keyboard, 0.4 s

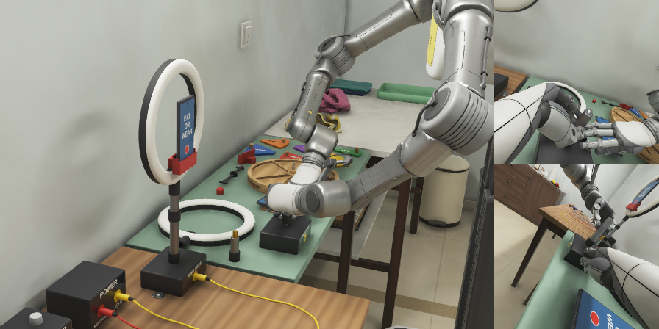R 179 698 1564, -8 99 -15, -47 -17 -86, 39, tips 30 105 101, 29 154 106, 5 166 109, -19 155 106. L 124 588 1430, 19 49 85, 97 0 -22, 13, tips 16 -37 134, 25 -67 135, 7 -65 135, -11 -62 131. Base. Camera 1490, 1 33 94, 100 -4 0

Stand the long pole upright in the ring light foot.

R> x15 index 0 0 -1 middle 1 -1 2 ring -1 1 -1 L> d2 r1 w2 i1 x13
